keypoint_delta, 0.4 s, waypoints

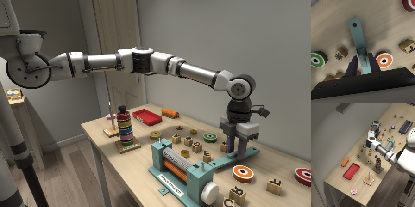R 239 350 474, 0 100 0, 37 0 -93, 31. Base. Camera 389, -2 32 95, 100 8 0

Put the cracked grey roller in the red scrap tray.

R499480500494500514504500486 B499500500
